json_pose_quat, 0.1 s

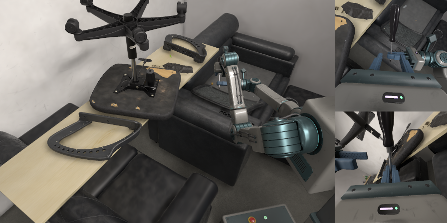R 764 157 916, 25 97 1, 64 -16 -75, 5. L 742 159 1002, 56 -13 -82, -24 -97 -2, 50. Camera -366 684 1865, 70 -13 -70, -19 -98 0
{"right": {"position": [0.764, 0.157, 0.916], "rotation": [0.629, -0.684, -0.160, -0.333], "gripper": 0.005}, "left": {"position": [0.742, 0.159, 1.002], "rotation": [0.029, 0.947, -0.119, 0.298], "gripper": 0.050}}

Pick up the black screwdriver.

{"right": {"position": [0.765, 0.158, 0.916], "rotation": [0.532, -0.623, -0.319, -0.477], "gripper": 0.000}, "left": {"position": [0.717, 0.167, 1.011], "rotation": [0.022, 0.964, -0.126, 0.234]}}
